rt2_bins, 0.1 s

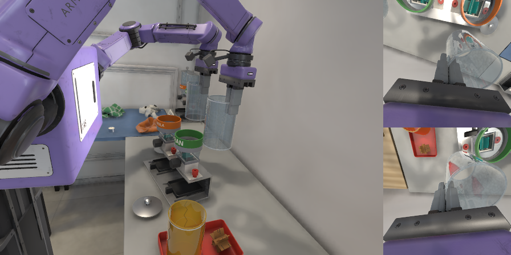R 507 0 383, 0 -1 -100, -27 96 -1, 6. L 503 274 381, 1 0 -100, -28 96 0, 6. Base. Camera 253 -525 538, 24 90 -36, 97 -22 8

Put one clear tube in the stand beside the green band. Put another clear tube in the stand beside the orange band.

0 118 140 131 128 128 128 255 112 127 133 128 128 128 255 128 128 128
